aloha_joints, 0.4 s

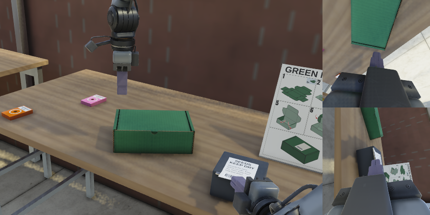R joints -41 7 -47 69 66 41 -52, 114 -129 85, 98 -2 -18, 18 -11 98, 0. L joints 84 18 -120 88 -59 -5 64, 460 104 188, 0 0 -100, -99 11 0, 0. Torso joints 630. Base. Camera -460 188 525, 90 -20 -39, -20 -98 5
[1.471, 0.317, -2.090, 1.544, -1.022, -0.084, 1.123, 0.00, -0.723, 0.126, -0.824, 1.209, 1.148, 0.720, -0.916, 0.00, 0.630, 0.000, 0.000, 0.000]

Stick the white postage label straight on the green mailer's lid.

[1.471, 0.317, -2.090, 1.544, -1.023, -0.084, 1.124, 0.00, -0.782, 0.231, -0.906, 1.440, 1.163, 0.632, -1.027, 0.00, 0.630, 0.000, 0.000, 0.000]
